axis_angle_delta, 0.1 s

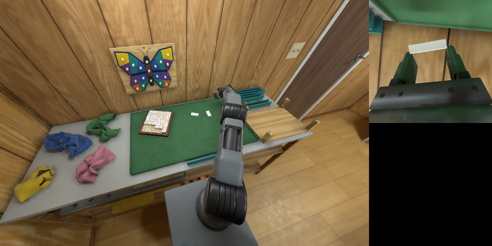R 733 -350 104, 74 -13 -66, -5 97 -25, 56. Base. Camera 15 145 689, 64 -19 -75, -28 -96 0

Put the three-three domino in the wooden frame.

position: -1.1 3.5 0.5; rotation: -0.57 0.36 0.73 22.0; gripper: 4.6
base: 0.0 0.0 0.0
